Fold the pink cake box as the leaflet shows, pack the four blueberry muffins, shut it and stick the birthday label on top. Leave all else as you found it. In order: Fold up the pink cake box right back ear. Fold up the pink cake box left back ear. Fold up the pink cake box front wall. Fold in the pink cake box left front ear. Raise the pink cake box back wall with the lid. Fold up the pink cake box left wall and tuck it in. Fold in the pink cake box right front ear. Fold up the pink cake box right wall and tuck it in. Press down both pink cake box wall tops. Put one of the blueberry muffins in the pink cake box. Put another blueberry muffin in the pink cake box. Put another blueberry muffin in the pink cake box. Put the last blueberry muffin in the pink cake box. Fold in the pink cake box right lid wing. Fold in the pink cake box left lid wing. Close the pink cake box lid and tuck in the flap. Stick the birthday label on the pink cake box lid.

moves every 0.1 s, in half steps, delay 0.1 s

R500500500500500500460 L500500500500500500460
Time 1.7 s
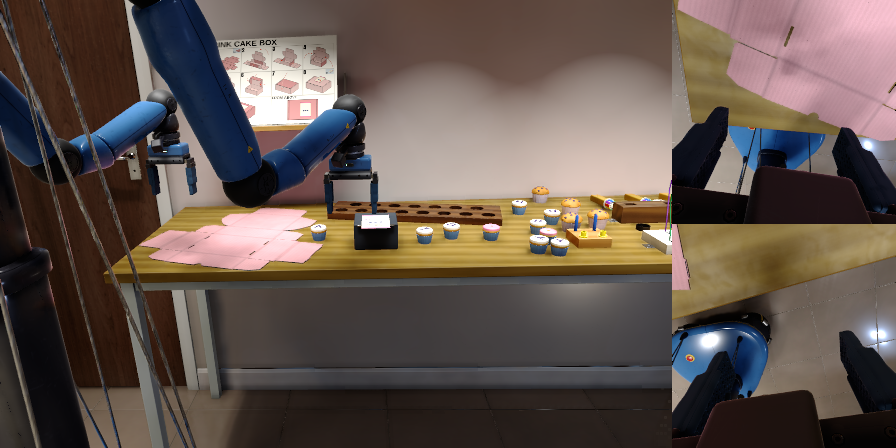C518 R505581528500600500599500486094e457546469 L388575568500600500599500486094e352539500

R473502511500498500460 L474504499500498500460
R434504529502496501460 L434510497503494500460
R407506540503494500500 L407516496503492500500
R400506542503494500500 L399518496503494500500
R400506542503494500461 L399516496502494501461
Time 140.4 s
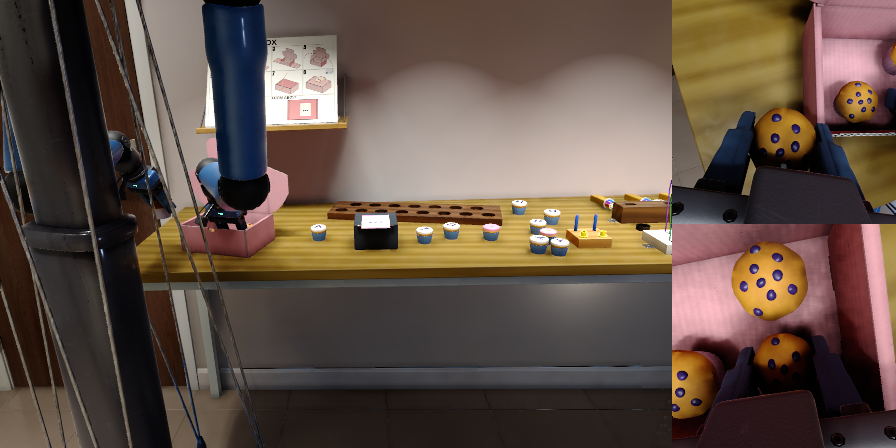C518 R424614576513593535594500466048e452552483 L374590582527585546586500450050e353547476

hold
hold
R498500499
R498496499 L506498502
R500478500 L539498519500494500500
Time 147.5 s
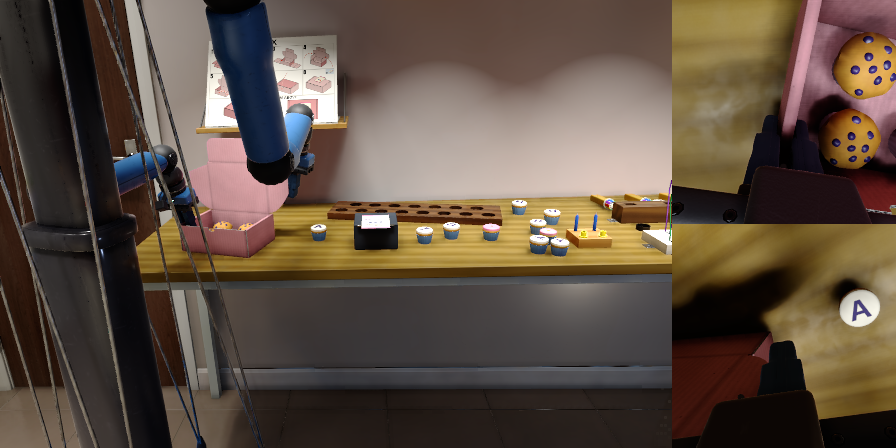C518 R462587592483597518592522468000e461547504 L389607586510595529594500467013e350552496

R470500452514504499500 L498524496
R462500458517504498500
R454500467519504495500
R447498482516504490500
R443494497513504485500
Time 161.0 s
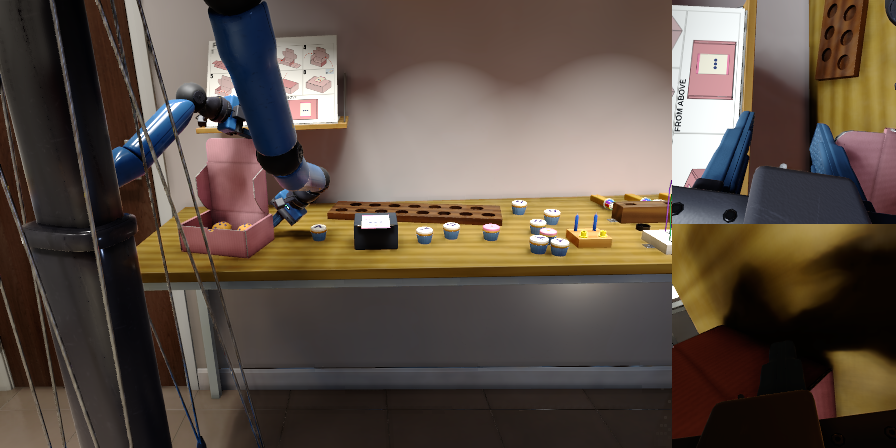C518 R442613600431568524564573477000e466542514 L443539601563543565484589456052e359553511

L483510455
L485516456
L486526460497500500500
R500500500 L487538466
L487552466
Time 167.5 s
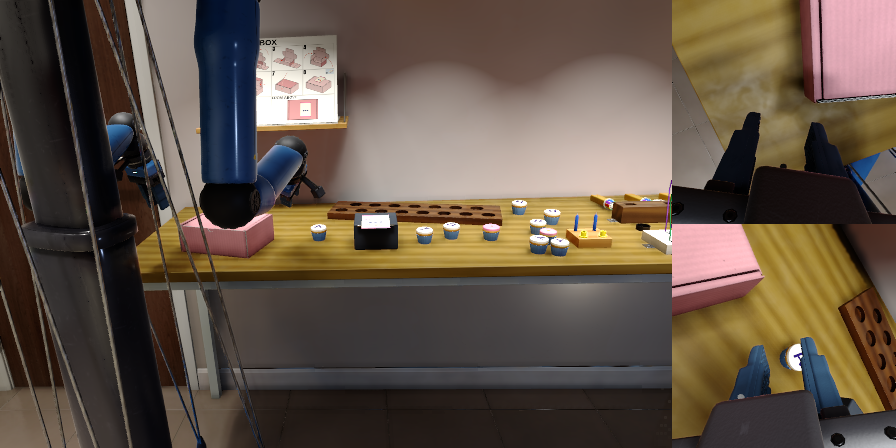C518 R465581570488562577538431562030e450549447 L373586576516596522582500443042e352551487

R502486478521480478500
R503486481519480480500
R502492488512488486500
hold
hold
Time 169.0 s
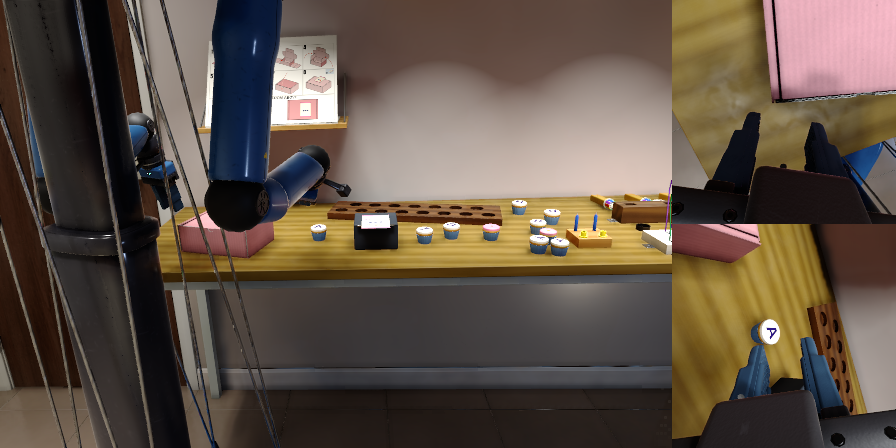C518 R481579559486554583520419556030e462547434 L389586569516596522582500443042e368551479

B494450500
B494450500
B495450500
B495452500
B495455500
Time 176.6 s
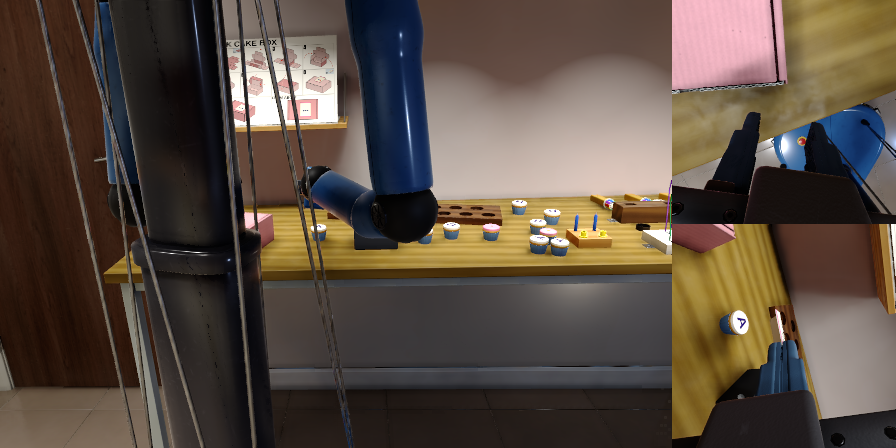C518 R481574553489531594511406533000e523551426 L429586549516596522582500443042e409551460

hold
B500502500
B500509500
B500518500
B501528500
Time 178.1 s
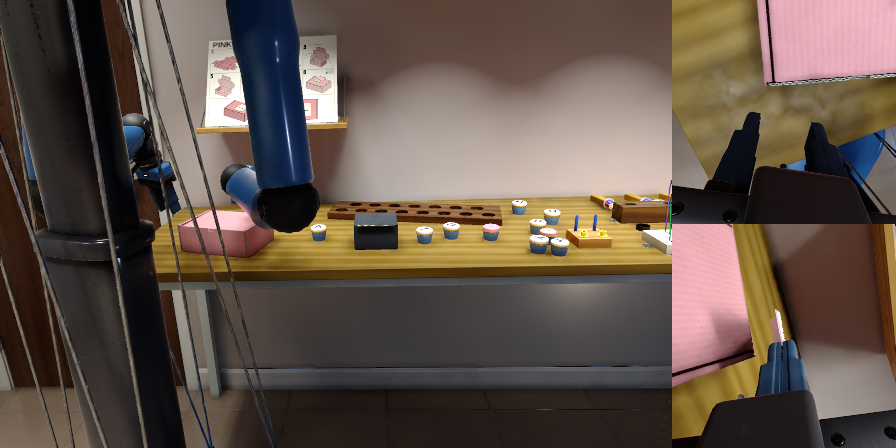C518 R428574573489531594511406533000e470551446 L376586568516596522582499443042e356551479

B501536500
B501528500
B500519500
B500510500
hold
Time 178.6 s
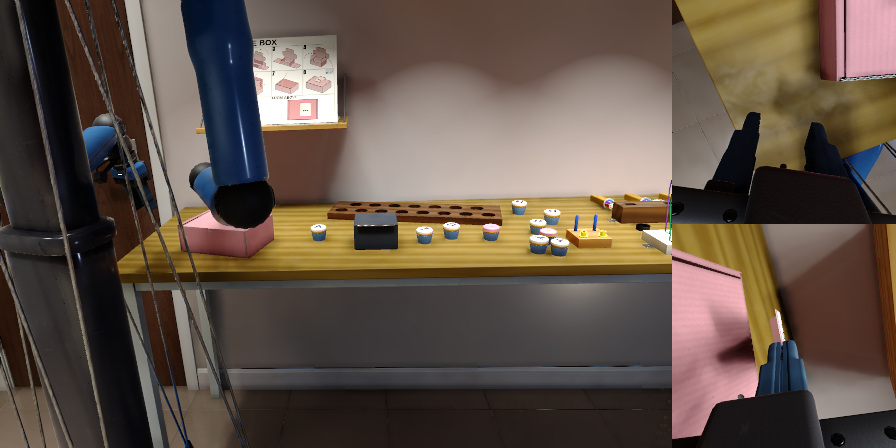C518 R415574578489532594511406533000e457551450 L363586573516596522582499443042e343551484

R505498497
hold
hold
hold
hold
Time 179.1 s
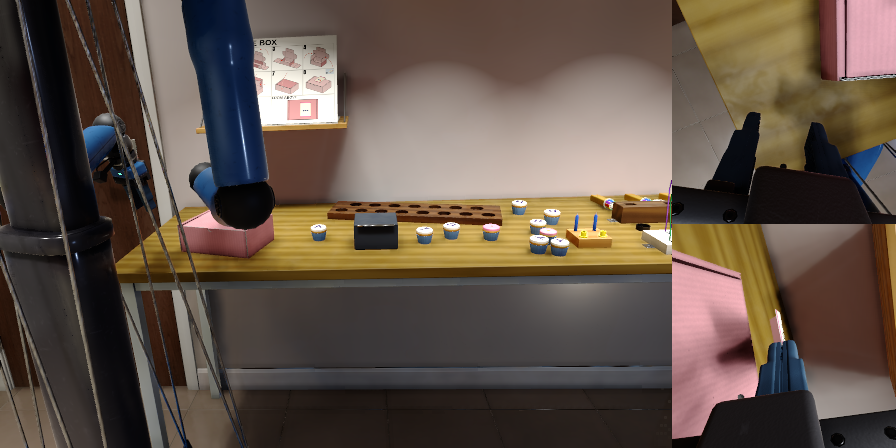C518 R416574577489531594511406532000e458551450 L364586573516596522582500443042e343551484

R504524498500502500500 L541502516494496495460 B500500500
R511548496500504500500 L588504529489490491460
R511548496 L606504536488490490460
R506532499 L607504537488490490465
R500528497 L604504537488488490500
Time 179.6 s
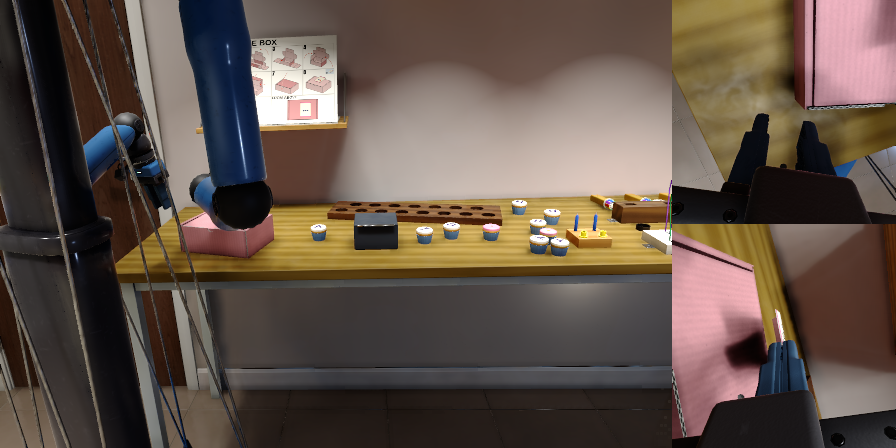C518 R417583577491531595511406532000e457551450 L385587580521597515586490450006e345553499

R497528495 L603504536486488488500
R495530491 L601504535487490487500
R494534485 L603502536489490488500
R494534485 L603502536488488490500
R497530487 L601506535489488488500
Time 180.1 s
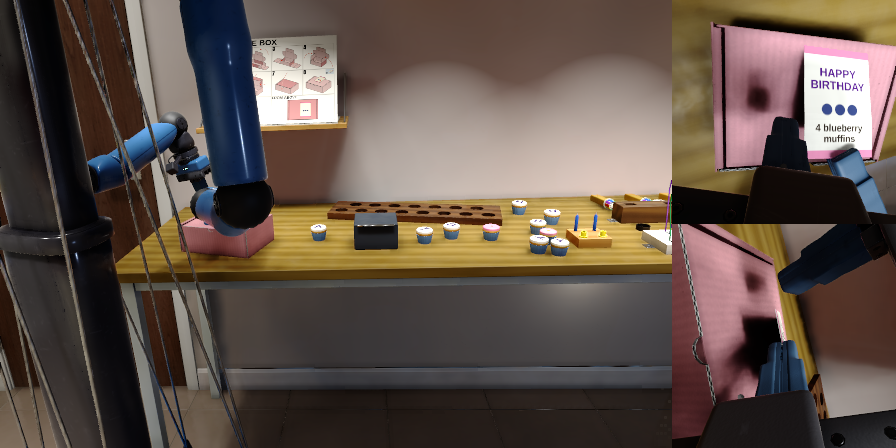C518 R416591574491531595511406532000e458551451 L410588589528596507589477460000e356551519

R498522490 L584530531491492490500
R498516493 L560552522494494492500
L531552510497496495500
R498502499500500500514 L509540502
L499522502
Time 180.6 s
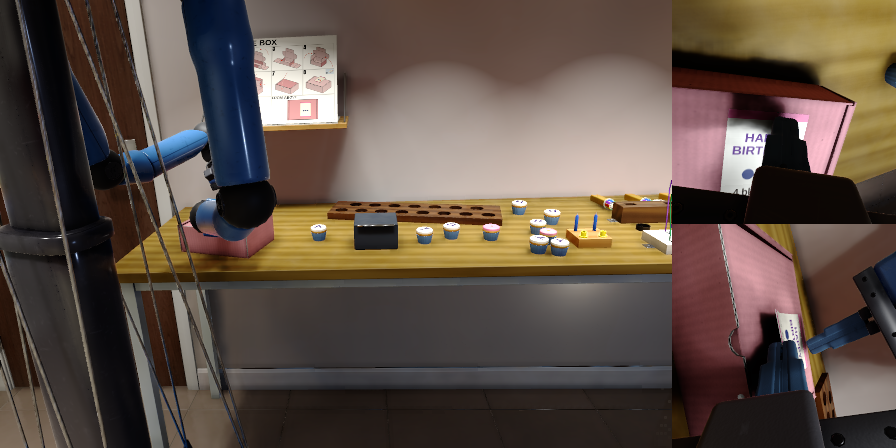C518 R416596573491531595511406532000e458551451 L427598594534594502589469468000e362549527

L497510500
hold
hold
hold
R500498500
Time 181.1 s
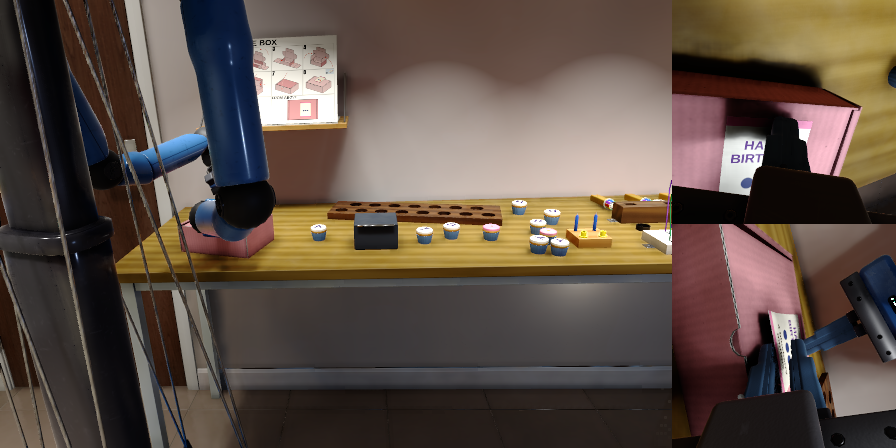C518 R416596572491531595511406532014e458551451 L427599594534594503589468468000e362549527

R503496484494500501500
R511492465489500504500
R527488449481500507500
R540486445478500508526 L497506500
R550482468482500506500 L497496497
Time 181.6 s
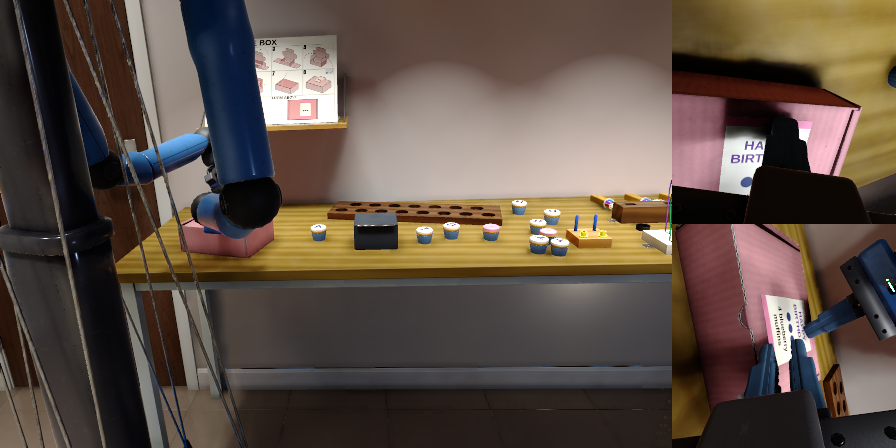C518 R421593562489543590515411544014e463547441 L427599594534594503589468468000e362549527

R556478495489500504500 L497486495
R559474507493498502500 L490482481
R562474507494498501500 L482488456
R563472506494500501500 L479498444
R566470505493500502500 L488514464
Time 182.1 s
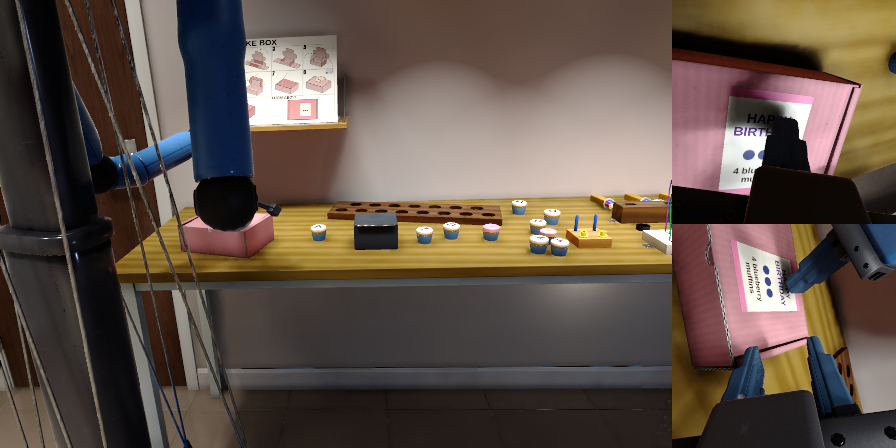C518 R439585562488550586518416552040e451546433 L423597585534594503589469468000e358551520

R572468508493498502500 L496522489
R575468510493498502500 L502504501
R569472511495498503500 L497484495
R540484508496500502500 L485482462
R513494500 L477496437
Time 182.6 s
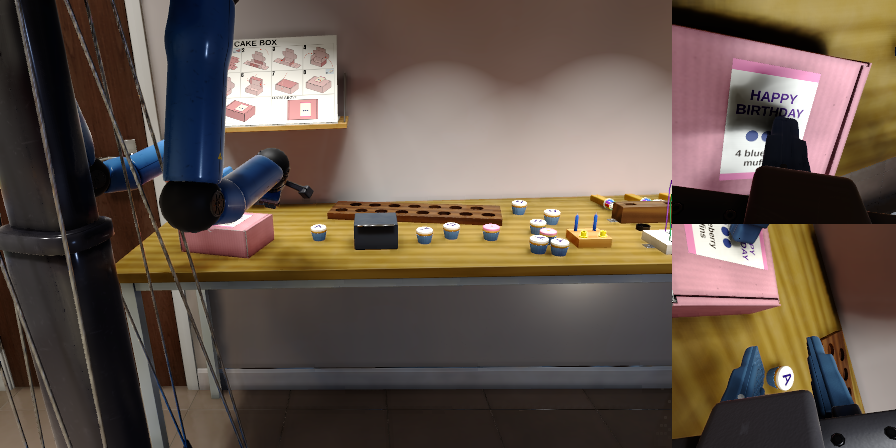C518 R455579564485554583519419556040e439548439 L422596582534594503589469468000e355552516

L483512452
R498498496 L495520481
L501504498
L499476504499500502540
L489444501500502503540
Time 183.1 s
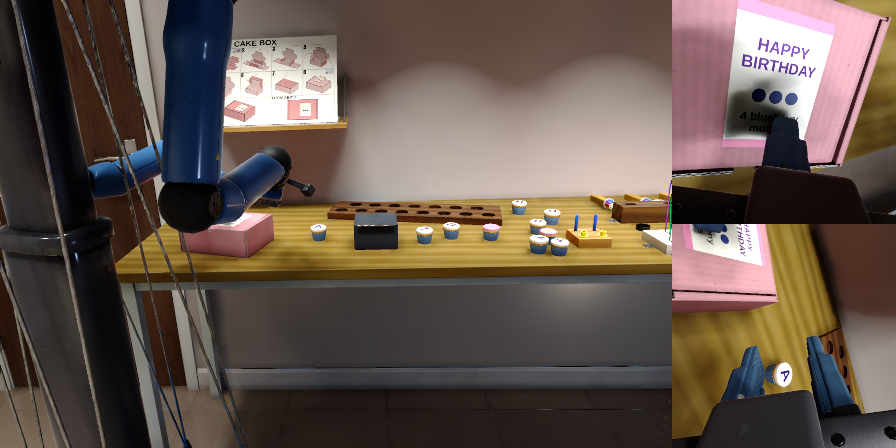C518 R455579564486554583519419556040e439548439 L419595576533594503589469468000e352553511

L471430494505504504540
L440452494509508508540
L410482498514512512540
L398496501515514513540
L398500504517516514540
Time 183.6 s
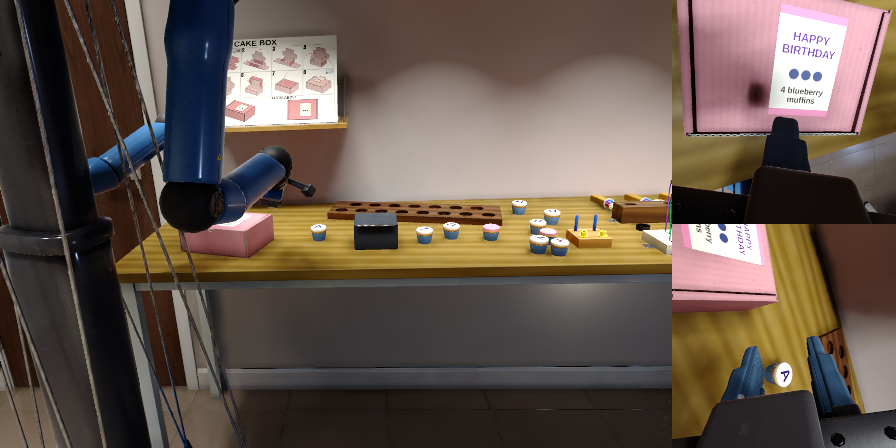C518 R455579564486554583519419556040e439548439 L399586575526596511588481456015e346553504

L401502503517516514540
L401502503517514514538
L399500502516514516500
L408500501516514516500
L446500502
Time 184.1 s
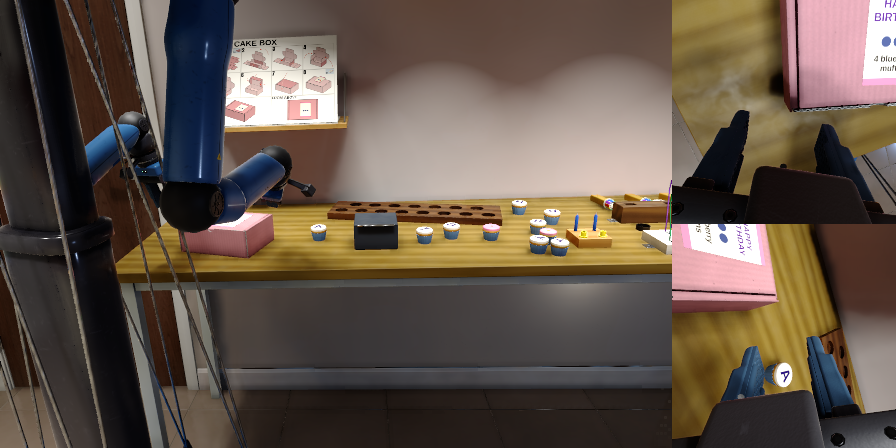C518 R455579564486554583519419556040e439548439 L373586576516596522582499443060e342552490

L482502500
L499502502502500501500
hold
R500500500
hold
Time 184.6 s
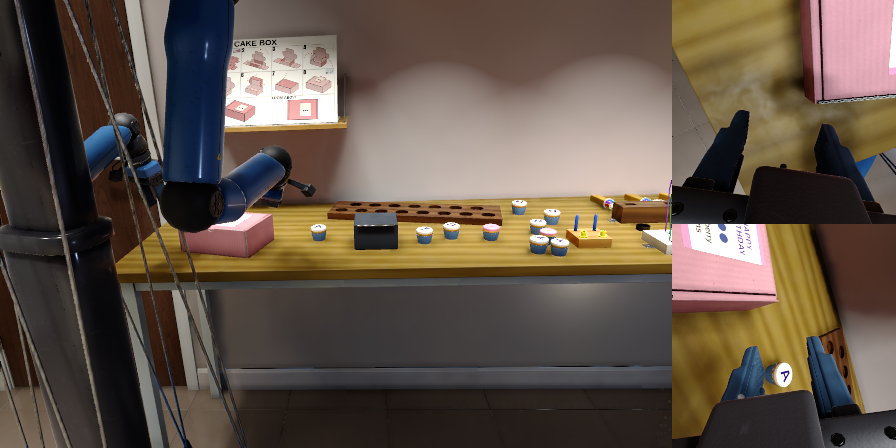C518 R455579564486554583519419556040e439548439 L373586576516596522582500443060e342552489

hold
hold
R498500499
hold
hold
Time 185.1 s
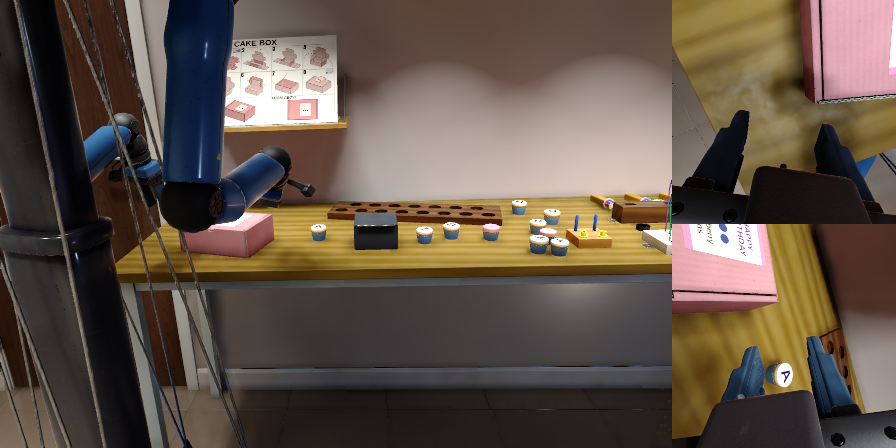C518 R455579564486554583519419556040e439547439 L373586576516596523582500443060e342552489

L500498500
hold
hold
hold
hold
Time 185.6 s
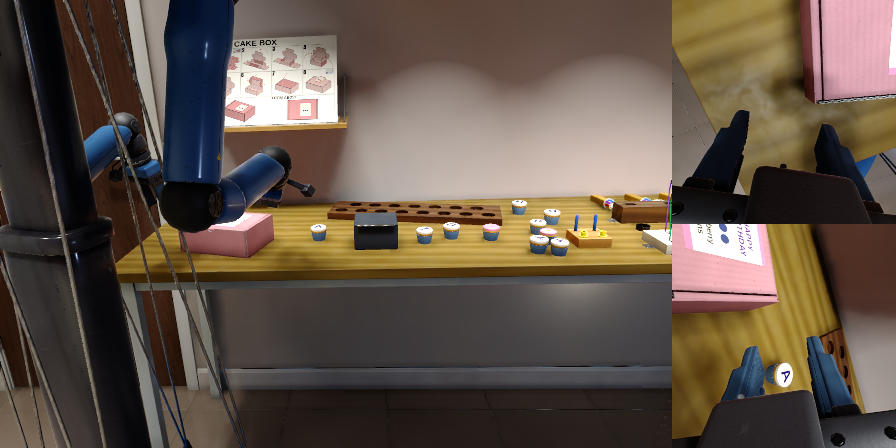C518 R455579564486554583519419556040e439547439 L373586576516596523582500443060e342552489

done
